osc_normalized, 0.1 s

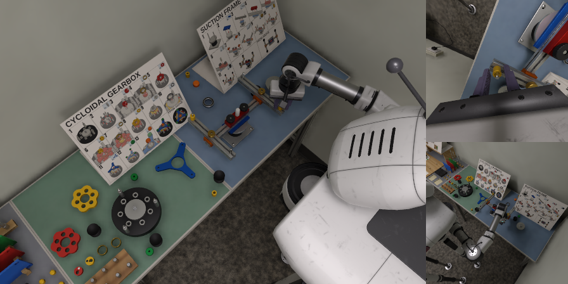R 524 -289 153, 0 0 -100, 77 64 0, 30. Base. Camera 218 385 1227, 31 -33 -89, -71 -71 1

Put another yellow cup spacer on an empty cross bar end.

[-0.003, -0.002, 0.034, 0.000, 0.000, 0.000, 0.46, 0.000, 0.000, 0.000]
